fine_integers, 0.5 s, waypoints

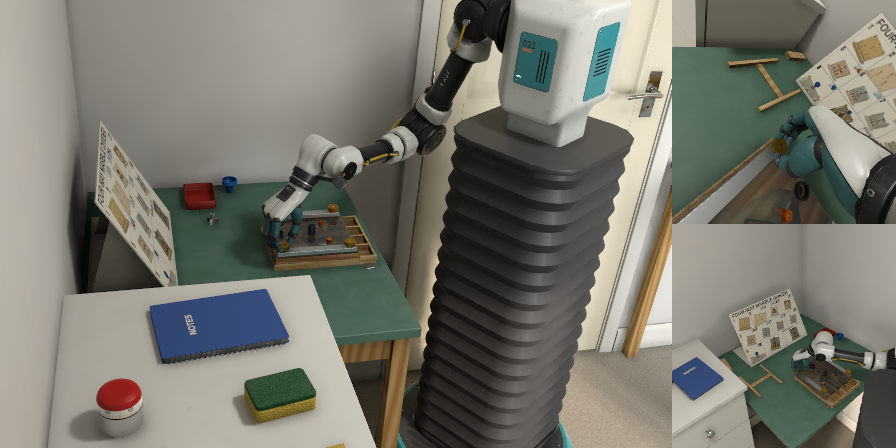R 430 -353 64, -1 1 -100, 99 -10 -1, 17, tips 15 31 124, 24 64 125, 6 62 125, -10 40 59, -21 40 53. Base. Camera 1473 763 978, -64 -59 -49, -70 71 6
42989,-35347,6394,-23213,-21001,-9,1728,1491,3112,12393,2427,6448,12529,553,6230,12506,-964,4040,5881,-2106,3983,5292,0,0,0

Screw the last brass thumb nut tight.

43090,-35155,6465,-30900,-5386,-2,322,1823,4617,11907,2215,5599,12300,547,5667,12264,-964,4140,5681,-2101,4069,5160,4,-21,-2
